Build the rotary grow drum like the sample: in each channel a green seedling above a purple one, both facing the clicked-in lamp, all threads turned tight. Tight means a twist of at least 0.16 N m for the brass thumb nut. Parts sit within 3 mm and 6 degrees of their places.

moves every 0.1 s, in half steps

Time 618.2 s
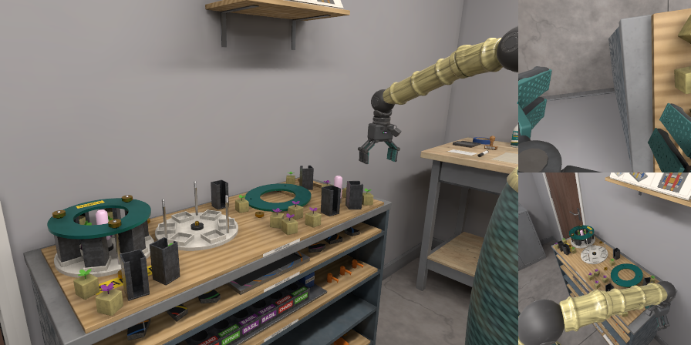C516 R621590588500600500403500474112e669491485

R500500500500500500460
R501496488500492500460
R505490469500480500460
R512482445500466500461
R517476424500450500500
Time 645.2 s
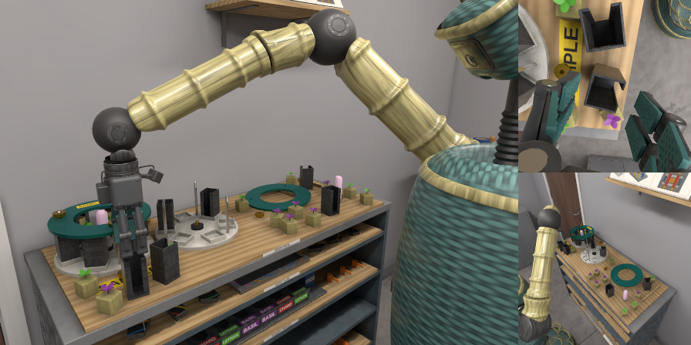C516 R434588422500600500549500413064e541486458

R500516503
R502532501500498500500
R502544501e486518512
R500548500e485520511
R500540500e488514504
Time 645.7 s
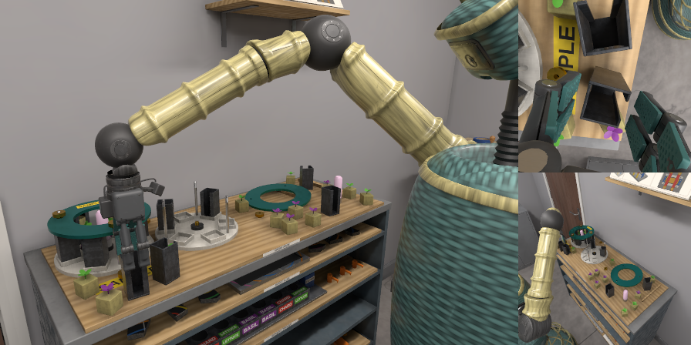C516 R434596422500600500549500413064e538490460

R500526500e493508500
R500512500e497504500
Re499500502
hold
R501500498500500500475
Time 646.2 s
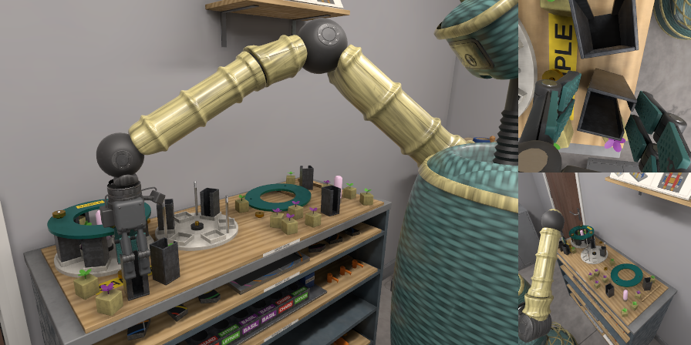C516 R434600422500600500549500413064e537491460

hold
hold
hold
hold
R500498500500500500494
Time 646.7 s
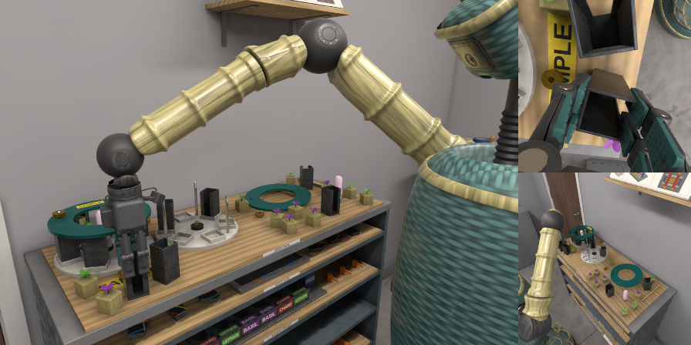C516 R434600422500600500549500413044e537491460

hold
hold
hold
R500478500
R502452501500498500500
R502418504498494499500
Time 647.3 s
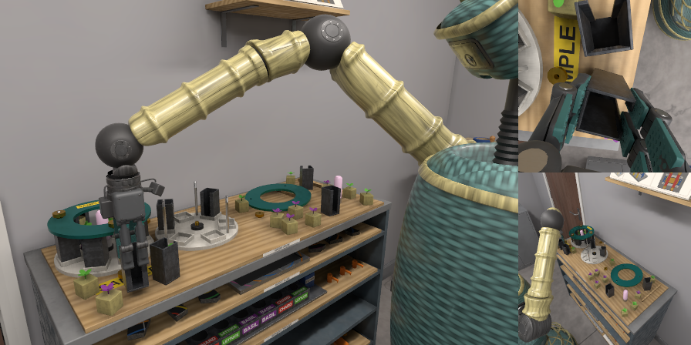C516 R435593422500600500550500414043e539489460

R503394510498488499500
R507388522500474497500
R511400533500458497500
R514430546501444496500
R517462556502434494500
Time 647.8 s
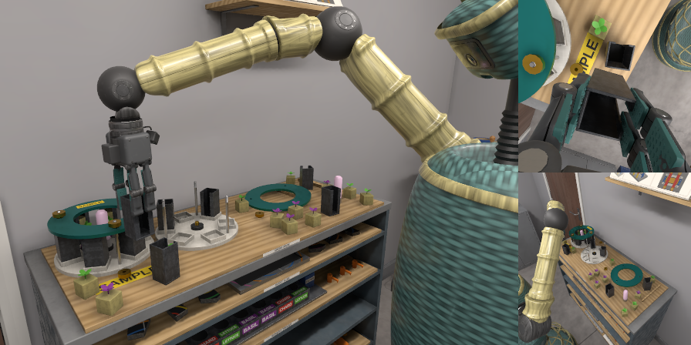C516 R437568431502600500578499438043e547484468

R517492559500430493500e506524571
R517510559502430494500e504530571
R517516559503430495500
R517516559503428495500
R518516557503428495500
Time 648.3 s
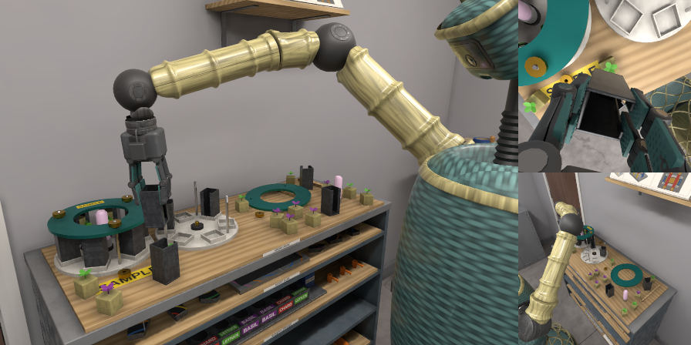C516 R442571448505600506600495500043e549490486

R517518559505428496500
R517516559505430496500e517522556
R517514559505430496500e520524558
R517516559506430499500e524522556
R517518556506432499500e527522556
